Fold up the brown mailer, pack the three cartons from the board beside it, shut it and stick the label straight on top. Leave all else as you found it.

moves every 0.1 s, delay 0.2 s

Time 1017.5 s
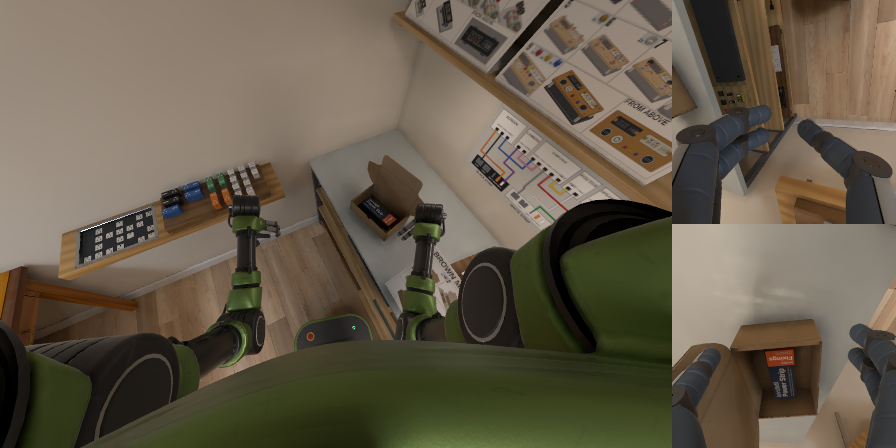C562 R582700351490599513422500437116t500433645i512566647m488566647e548653251 L434700344535592515409537481023t500521646i512481647m488480647e439651254

R578495477497543499500
R576498478497551500500
R575500479496557500500
R572503478496559500500
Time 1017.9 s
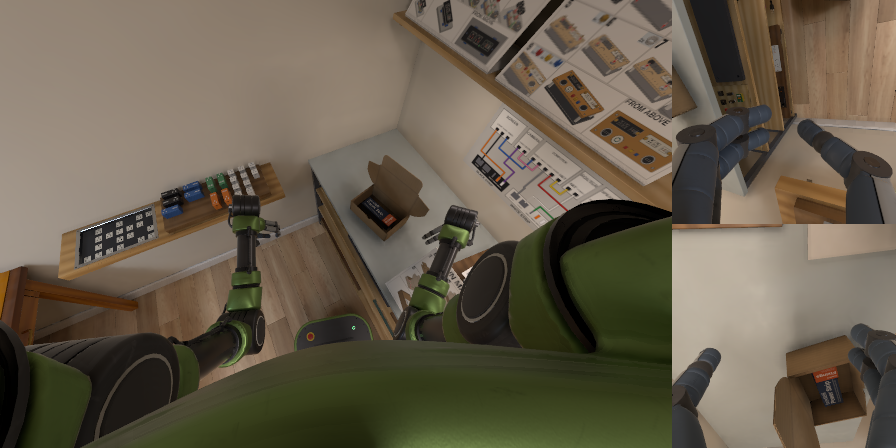C562 R604698343493599514407498464116t500433645i512566647m488566647e549653254 L434700344535592515409537481023t500521646i512481647m488480647e439651254

R571505478496560500500
R568508476497560501500
R565510473497560501500
R561512470497560501500
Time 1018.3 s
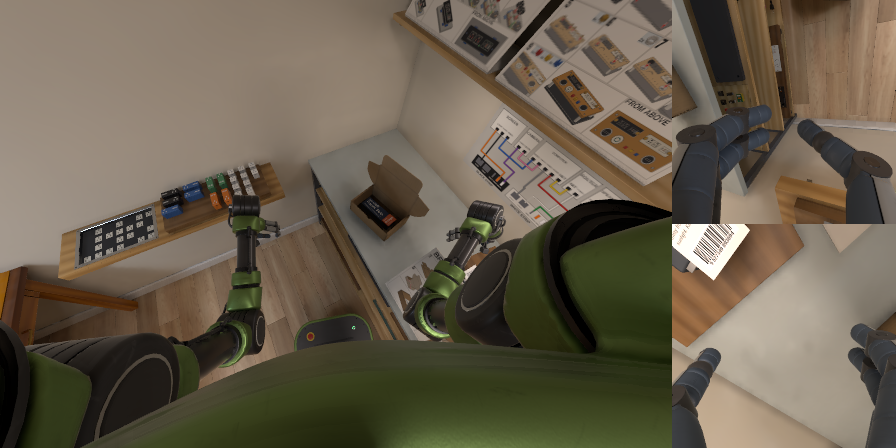C562 R631699335500599512407496536116t500433645i512566647m488566647e562651269 L434700344535592515409537481023t500521646i512481647m488480647e438651254

R556514466498560502500
R550516462498559502500
R544519457499559502500
R536521452500559502500
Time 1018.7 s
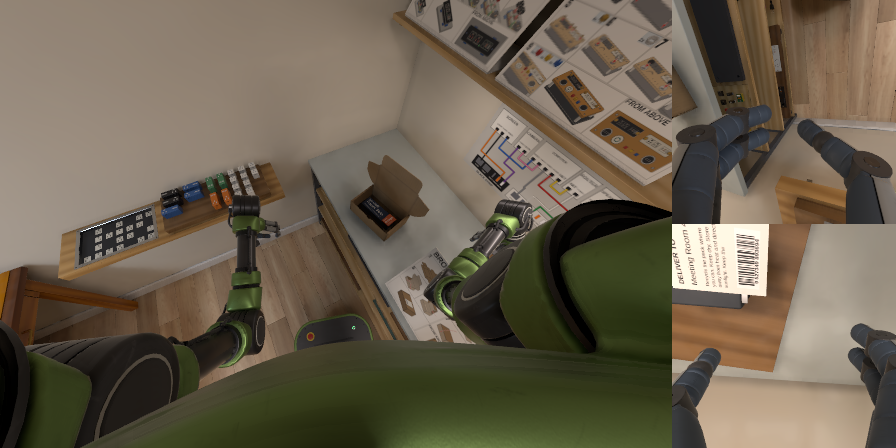C562 R649703326504600508443495582116t500433645i512566647m488566647e573647277 L433700344535592515409537481023t500521646i512481647m488480647e438651254

R528523447500559503500
R518525440501559503500
R509527434501558502500
R499529429502556502500
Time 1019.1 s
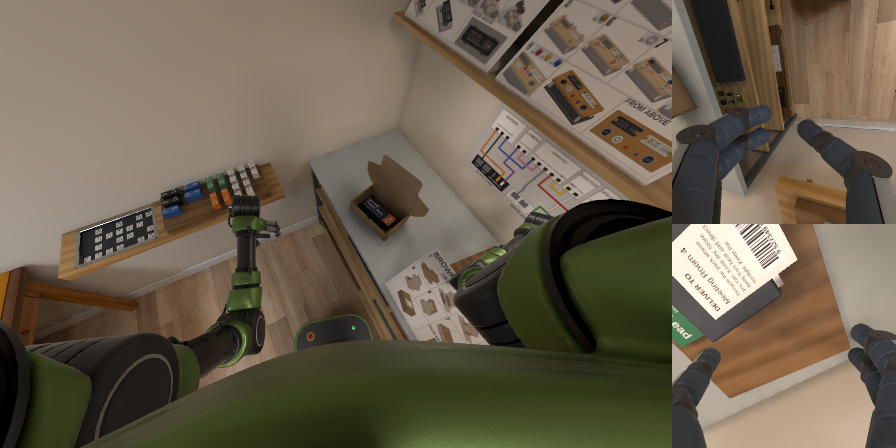C562 R662711312505600505508494600116t500433645i512566647m488566647e588640280 L433700344535593515409537481023t500521646i512481647m488480647e438651254

R491529427502554501500
R484529426502552501500
R480527430502547501500
R484519449502533501500
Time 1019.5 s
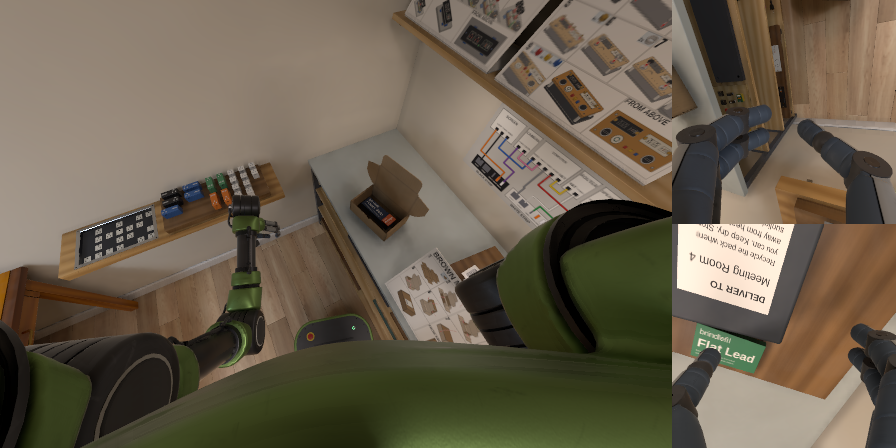C562 R663722286506600503573493569116t500433645i512566647m488566647e593641268 L433700344535593515409537481023t500521646i512481647m488480647e438651254

hold
R496503490500506500500
hold
hold
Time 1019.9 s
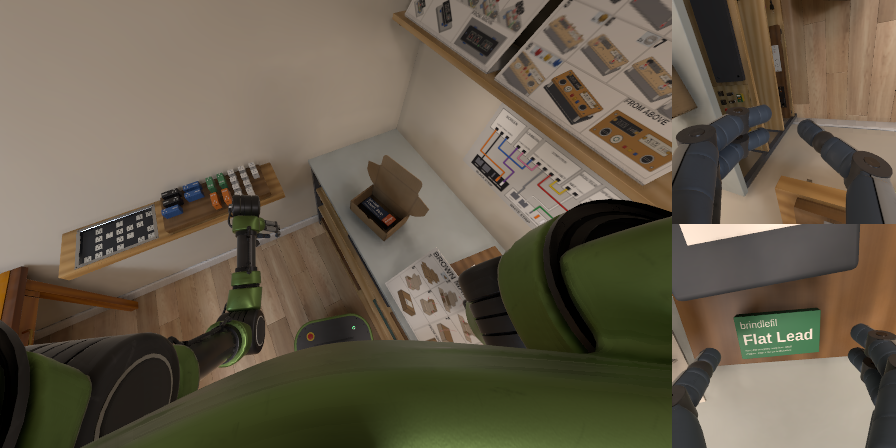C562 R658728271506600503592493538116t500433645i512566647m488566647e591643262 L433700345535592515409537481023t500521646i512481647m488480647e438651255

hold
hold
hold
R499498498
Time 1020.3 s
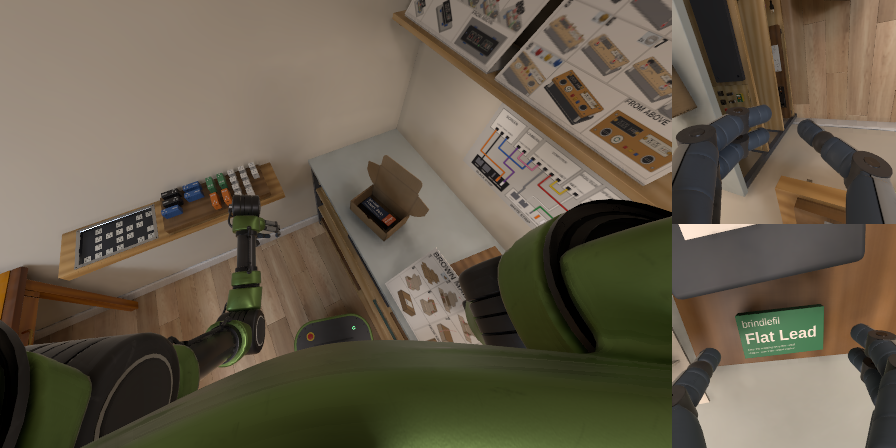C562 R658728271506600503592493538116t500433645i512566647m488566647e590643262 L433700344535593515409537481023t500521646i512481647m488480647e438651254

hold
hold
hold
R502510498499500503500
R505519498498500505500
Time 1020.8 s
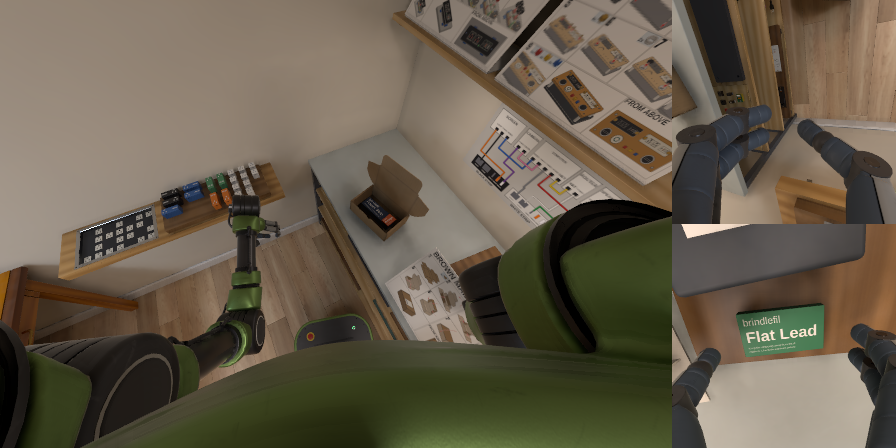C562 R658728271506600503592493538116t500433645i512566647m488566647e590643262 L433700344535593515409537481023t500521646i512481647m488480647e438651254

R505526498
R503526499499500503500
R500523499
R499517499
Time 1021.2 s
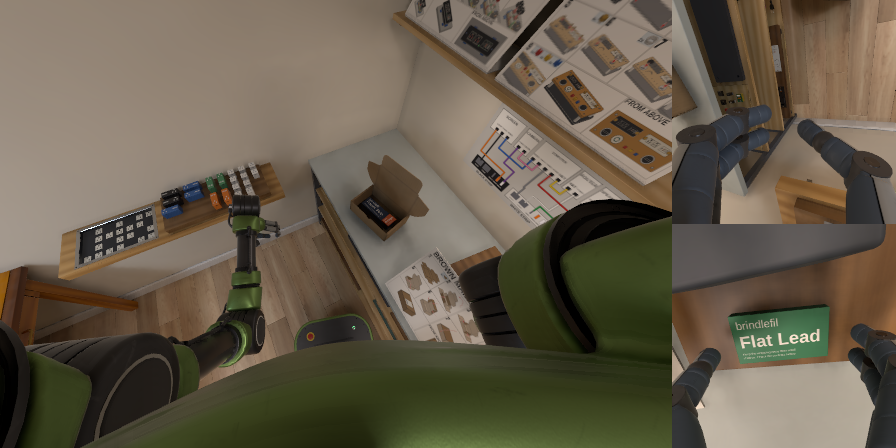C562 R659736270501600501592498538116t500433645i512566647m488566647e601637264 L433700344535593515409537481023t500521646i512481647m488480647e438651254

R499510499
R499504499
hold
Rt500504500i500496500m500496500
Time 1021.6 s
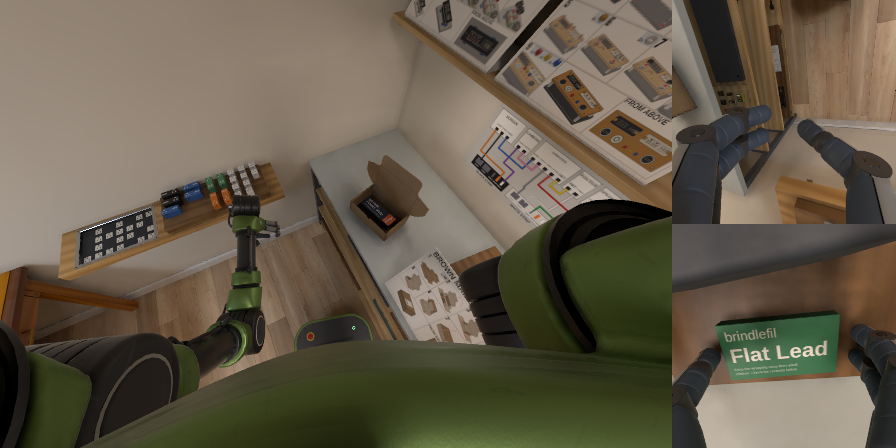C562 R659740270501600501592499538116t500433645i512566647m488566647e606632265 L433700344535593515409537481023t500521646i512481647m488480647e438651254

Rt500512500i500488500m500489500
Rt500512500m500489500
Rt500501500i500499500m500499500
Rt500505501i500497501m500497501
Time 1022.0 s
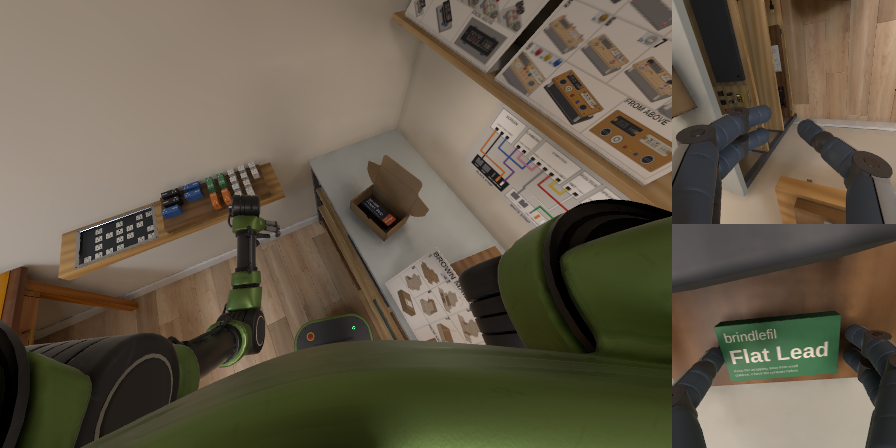C562 R659740270501600501592499538098t500442646i512557647m488557647e607632265 L433700344535593515409537481023t500521646i512481647m488480647e438651254

Rt500511501i500492501m500493501
Rt500516501i500488501m500488501
hold
Ri500488500m500489500
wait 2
Ri500489501
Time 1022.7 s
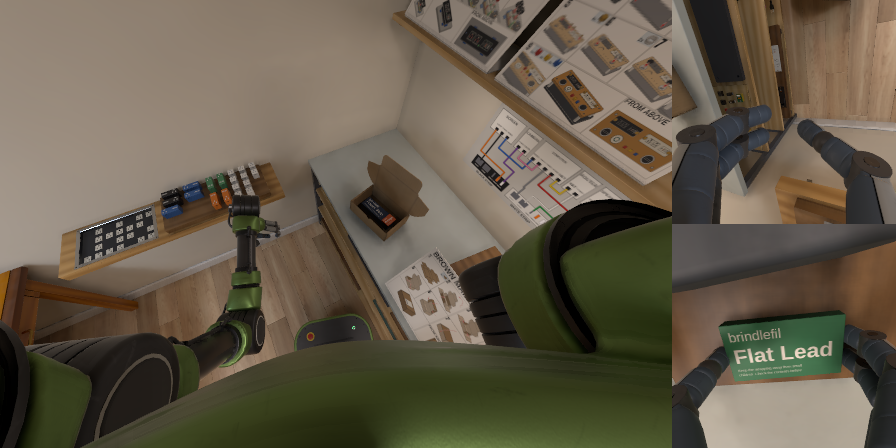C562 R659740270501600501592499538095t500444646i512556647m488556647e607632265 L433700344535593515409537481023t500521646i512481647m488480647e438651254

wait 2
R503489500
R508479503500501500500
R518467507499503500500
R527460513499506501500
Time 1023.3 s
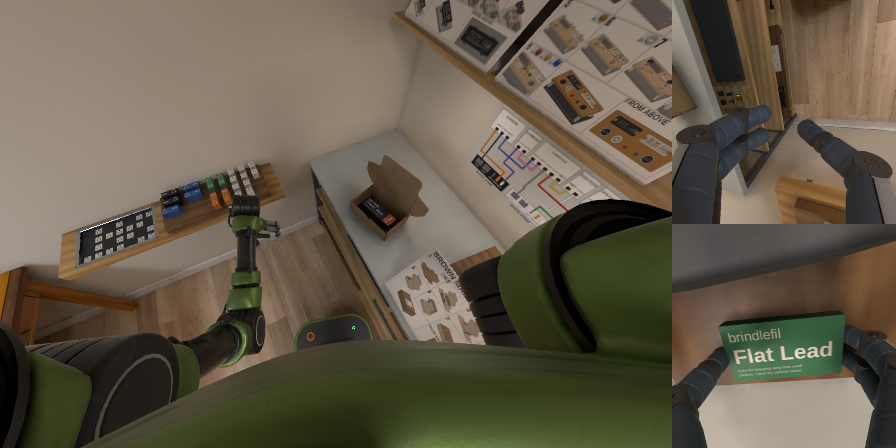C562 R660739271501600501592499538095t500444646i512556647m488556647e606633265 L433700344535593515409537481023t500521646i512481647m488480647e438651254

R534454519500512500500
R535451526501519500500
R528451534501528499500
R519454543502535499500
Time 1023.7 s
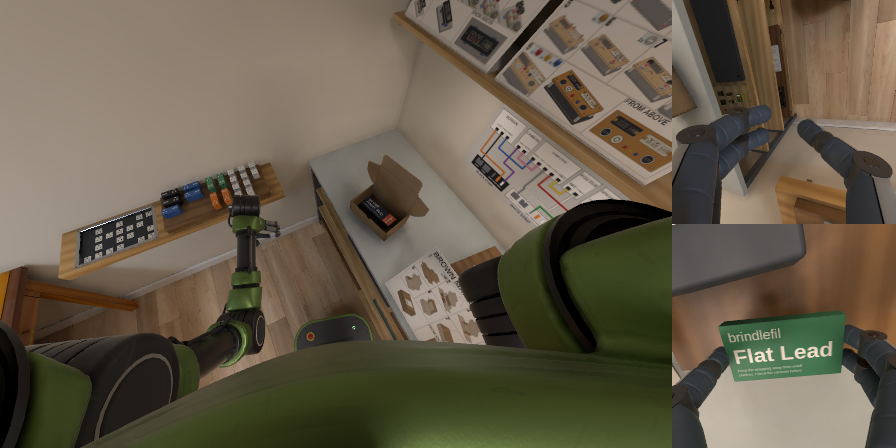C562 R668728274501600500595499532095t500444646i512556647m488556647e610629266 L433700344535593515409537481023t500521646i512481647m488480647e438651254

R499467552502540498500
R478480558501542497500
R460489560501539500500
R449492559501534503500
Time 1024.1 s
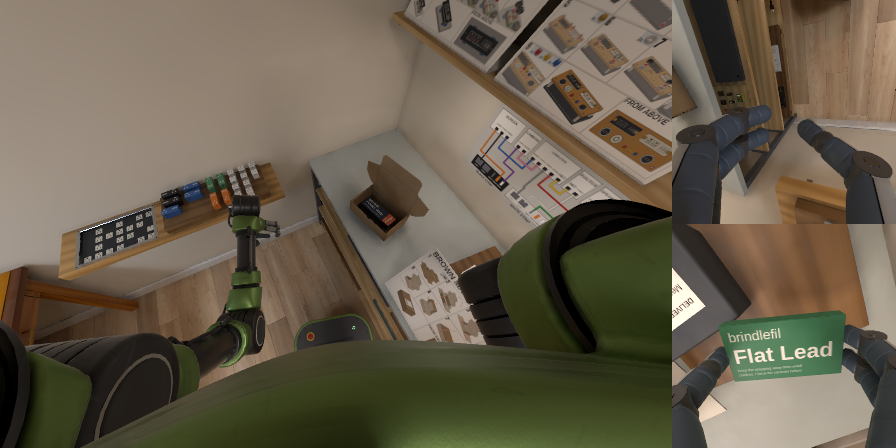C562 R675714288503600500600497496095t500444646i512556647m488556647e612627269 L433700344535593515409537481023t500521646i512481647m488480647e438651254

R440491552502526504500
R432491544501519503500
R426491537501513502500
R423491532501509501500
